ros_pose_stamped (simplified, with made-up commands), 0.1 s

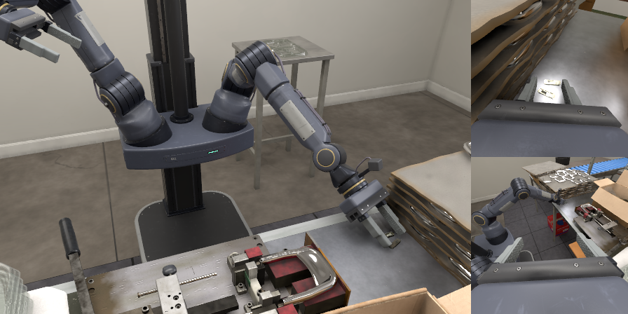R 349 -317 375, 34 81 -48, 93 -36 4, 110. L 783 298 15, 80 31 -52, 36 -93 0, 50. Camera 1262 -242 622, -80 28 -53, 33 94 0
right_pose: {position: {x: 0.3487, y: -0.3170, z: 0.3752}, orientation: {x: -0.704, y: -0.495, z: -0.431, w: 0.272}}
right_gripper: {position: 0.1100}
left_pose: {position: {x: 0.7832, y: 0.2983, z: 0.0153}, orientation: {x: -0.857, y: -0.157, z: -0.483, w: 0.091}}
left_gripper: {position: 0.0499}

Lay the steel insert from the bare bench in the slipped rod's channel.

right_pose: {position: {x: 0.3485, y: -0.3167, z: 0.3753}, orientation: {x: -0.704, y: -0.495, z: -0.431, w: 0.271}}
left_pose: {position: {x: 0.7732, y: 0.2967, z: 0.0131}, orientation: {x: -0.861, y: -0.131, z: -0.485, w: 0.077}}
